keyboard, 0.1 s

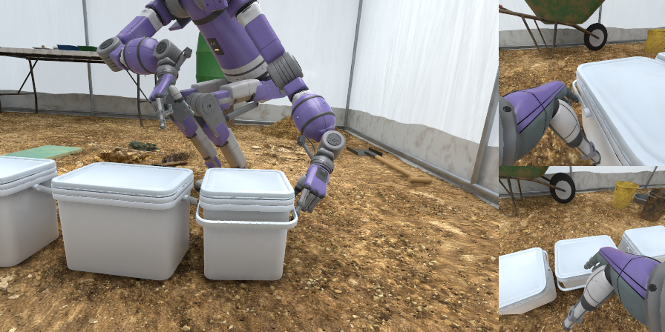R -209 101 912, 50 87 -7, -57 26 -78, 71, tips 15 -12 123, 15 104 124, 6 44 74, -10 40 66. L 127 308 759, -53 85 0, -1 0 100, 72, tips 15 12 123, 15 -105 124, 7 -44 75, -10 -40 66. Camera 469, 1 25 97, 100 -5 0

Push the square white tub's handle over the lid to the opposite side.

L> d1 r7 s7 e1
